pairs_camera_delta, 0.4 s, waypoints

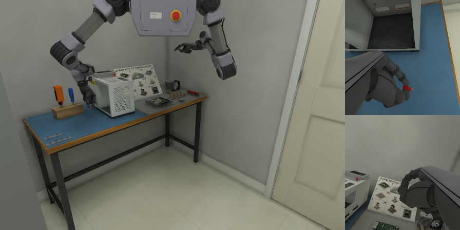R 61 -420 1500, -61 70 38, -51 -71 48, 0, tips 33 78 95, 26 110 121, 5 40 64, -11 38 58, -27 36 55. L -535 -58 1380, 2 99 -15, -27 -14 -95, 0, tips 14 -36 124, 21 -58 126, 5 -44 68, -11 -41 61, -27 -39 55. Base. Camera 1353, 1 -92 -38

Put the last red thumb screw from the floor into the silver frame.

R: position x=+0 y=+0 z=+0 thumb thumb_x=+0 thumb_y=+0 thumb_z=+0 index index_x=+0 index_y=+0 index_z=+0 middle middle_x=+0 middle_y=+0 middle_z=+0 ring ring_x=+0 ring_y=+0 ring_z=+0 little little_x=+0 little_y=-1 little_z=+1 | L: position x=-30 y=-70 z=+23 rotation rx=+6.1 ry=+2.5 rz=+28.8 grip=-1 thumb thumb_x=+2 thumb_y=-9 thumb_z=-3 index index_x=-1 index_y=+8 index_z=-3 middle middle_x=+0 middle_y=+0 middle_z=-3 ring ring_x=+0 ring_y=-2 ring_z=-3 little little_x=+0 little_y=-1 little_z=-2 | base forward=+0 left=+0 turn_left=+0.0
